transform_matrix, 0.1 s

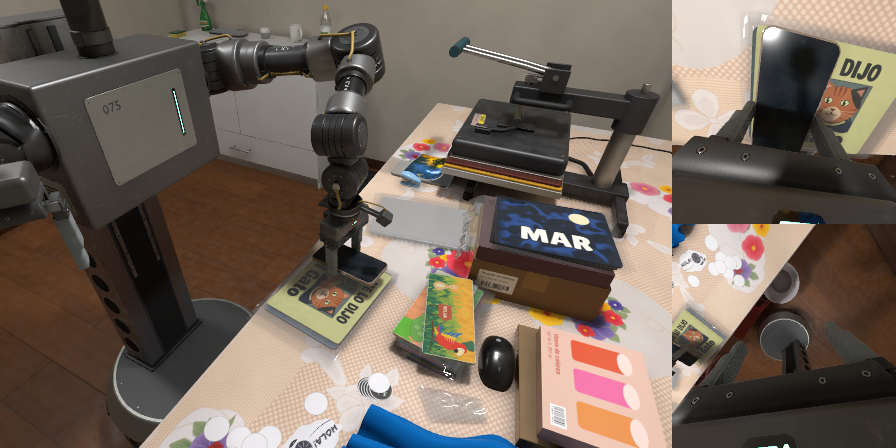R 330 -360 319, 0 0 -100, -58 -82 0, 110. L 516 99 56, 1 1 -100, -17 -98 -1, 77. Camera 790 -480 627, -36 71 -60, 89 46 0
right matrix: 0.817 -0.576 0.001 0.330 -0.576 -0.817 -0.003 -0.360 0.003 0.002 -1.000 0.319; gripper: 0.110
left matrix: 0.985 -0.173 0.005 0.516 -0.173 -0.985 0.008 0.099 0.004 -0.009 -1.000 0.056; gripper: 0.077

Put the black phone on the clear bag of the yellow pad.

right matrix: 0.818 -0.576 0.001 0.330 -0.576 -0.818 -0.003 -0.360 0.002 0.002 -1.000 0.319
left matrix: 0.993 -0.121 0.009 0.502 -0.121 -0.993 0.001 0.048 0.009 -0.002 -1.000 0.047; gripper: 0.067
